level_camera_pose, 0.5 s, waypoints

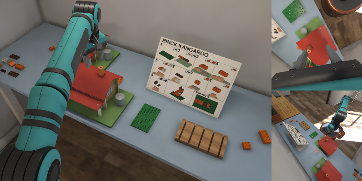R -177 645 757, -2 100 1, -74 -1 -67, 60. Base. Camera 977, 0 74 68, 100 0 0
R456661439498600501426499433060 B500500500

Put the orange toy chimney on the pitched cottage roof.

R456660438498600501426499433060
